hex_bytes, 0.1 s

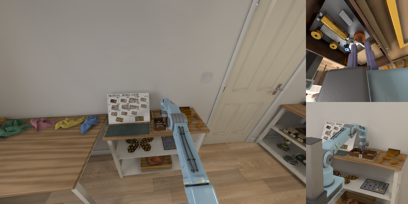R 111 668 771, -1 100 6, 37 -5 93, 17. Base. Camera 1535, 0 52 85, 100 0 0

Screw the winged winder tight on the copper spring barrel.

7E57F780580F7FE580C38800800800
